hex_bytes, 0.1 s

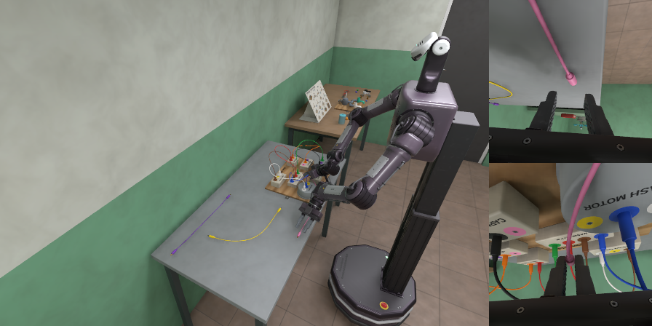R 340 994 1339, -50 61 61, -77 0 -63, 11. L 245 1052 955, -57 61 -55, 69 0 -72, 36. Base. Camera 1095, -2 56 83, 100 4 0

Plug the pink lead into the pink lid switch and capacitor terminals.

800800800800800800FFC83D7F483A7E27E57F9ACE800800800
